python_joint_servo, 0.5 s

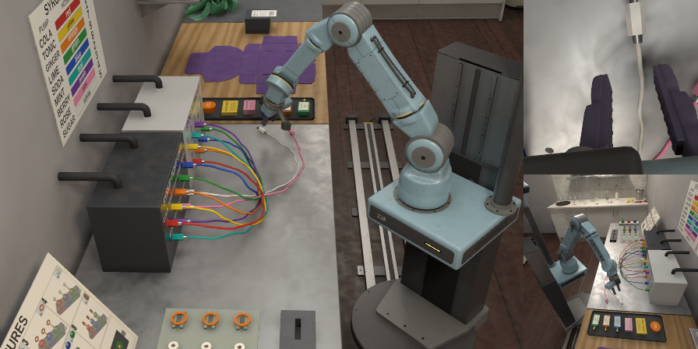R joints 70 34 -7 110 -11 15 17, 190 -546 75, 2 -42 -91, -100 -3 0, 30. Torso joints 516. Base. Camera 1356 788 1128, -53 -62 -58, -74 67 -3
arm.servo_j([1.214, 0.588, -0.123, 1.911, -0.200, 0.256, 0.298])
arm.gripper.move(0.030)
torso.move(0.516)
base.move(0.000, 0.000, 0.000)

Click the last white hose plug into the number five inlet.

arm.servo_j([1.207, 0.623, -0.144, 1.922, -0.190, 0.203, 0.321])
arm.gripper.move(0.031)
